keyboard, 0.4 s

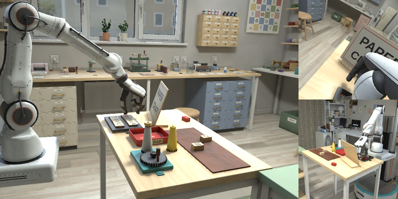R -78 388 1310, -10 98 14, 94 4 35, 28, tips 21 32 176, 21 101 178, 9 62 105, -14 57 93, -30 55 84. Camera 435, 1 24 97, 100 -3 0

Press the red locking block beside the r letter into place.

-
